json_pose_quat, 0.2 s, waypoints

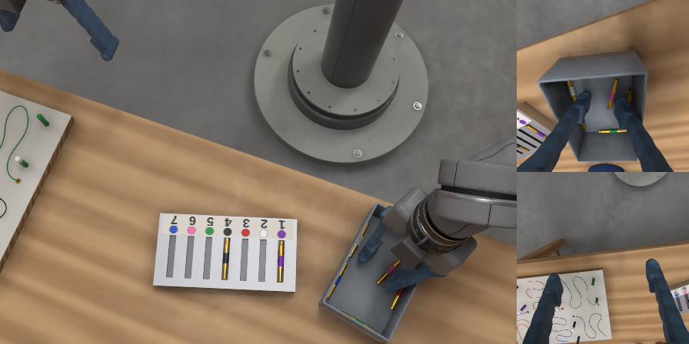R 556 -341 974, 0 0 -100, -8 100 0, 124. L 656 168 829, 23 -11 -97, 42 91 0, 36. Camera 817 35 1618, -27 -10 -96, -37 93 1
{"right": {"position": [0.556, -0.341, 0.974], "rotation": [0.000, -0.041, 0.999, 0.000], "gripper": 0.124}, "left": {"position": [0.656, 0.168, 0.829], "rotation": [0.126, 0.213, 0.969, -0.027], "gripper": 0.036}}

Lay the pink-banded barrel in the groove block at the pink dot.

{"left": {"position": [0.656, 0.168, 0.822], "rotation": [0.128, 0.213, 0.968, -0.028]}}
